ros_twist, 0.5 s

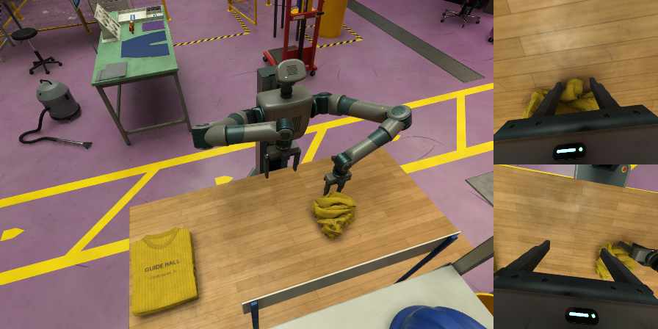R 487 -191 292, 0 0 -100, 0 100 0, 128. L 517 116 25, 0 0 -100, -1 100 0, 70. Base. Camera 1207 -523 1248, -64 15 -75, 28 96 -4

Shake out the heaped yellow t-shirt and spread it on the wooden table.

right_twist: {linear: {x: 0.000, y: 0.000, z: 0.000}, angular: {x: 0.00, y: 0.00, z: 0.00}}
right_gripper: {position: 0.128}
left_twist: {linear: {x: 0.000, y: 0.000, z: -0.019}, angular: {x: 0.01, y: 0.00, z: -0.01}}
left_gripper: {position: 0.070}
cmd_vel: {linear: {x: 0.000, y: 0.000}, angular: {z: 0.000}}
